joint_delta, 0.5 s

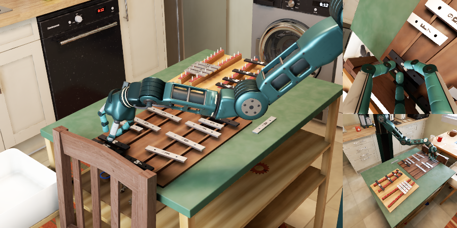R joints -62 40 64 143 48 40, 461 534 55, 37 23 -90, -77 -47 -44, 24, tips 0 -20 152, 18 10 152, -17 10 152. Torso joints 646. Base. Camera -758 879 802, 80 -36 -48, -43 -90 -5

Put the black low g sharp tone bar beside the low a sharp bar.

R500491478479471532501t500500501i500500500m500499500 B500500500
